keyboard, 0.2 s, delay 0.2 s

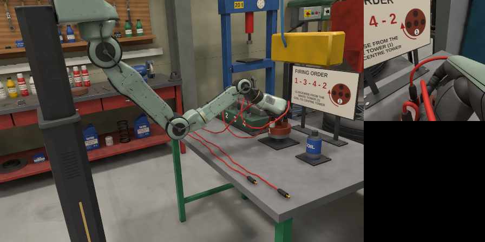R 431 440 1243, 35 81 48, 82 -1 -57, 4, tips 20 39 129, 24 70 132, 8 55 75, -14 52 67. Base. Camera 575, -3 32 95, 100 8 0

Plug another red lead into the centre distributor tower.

> r5 w1 x4
